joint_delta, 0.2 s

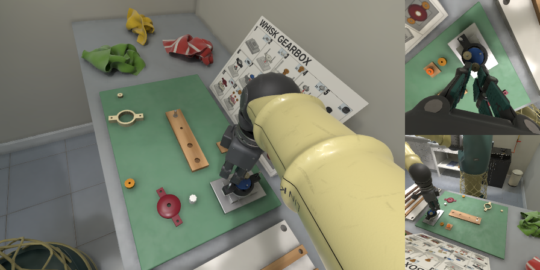R joints 125 46 44 103 110 67 116, 747 -296 927, 0 0 -100, -95 -30 -1, 15. Torso joints 586. Base. Camera 498 -362 1361, 49 35 -80, 70 -71 12

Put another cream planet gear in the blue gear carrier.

R496502501500496499500494 B500500500
